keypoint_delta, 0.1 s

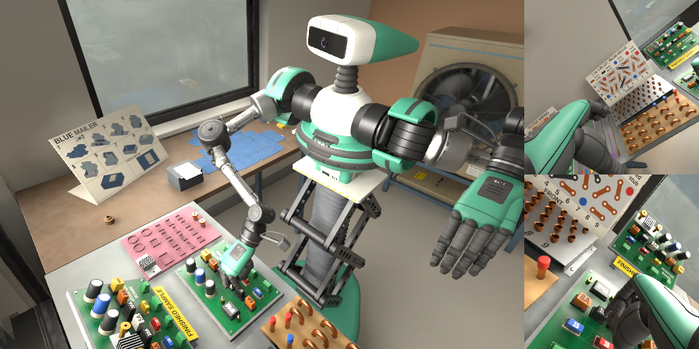R -64 733 501, 0 100 -3, -72 -2 -70, 0, tips 21 44 80, 18 46 124, 6 44 74, -10 40 66, -22 39 60. L 331 389 350, -1 100 0, 73 0 69, 96, tips 15 12 123, 21 -106 124, 4 -106 125, -13 -107 122, -28 -104 102. Base. Camera 783, 0 57 82, 100 0 0

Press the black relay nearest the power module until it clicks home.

R500512501501500508501501508t500500501i500503501m500500500r500500500l500500500 L498501498500499501500500501 B500500500
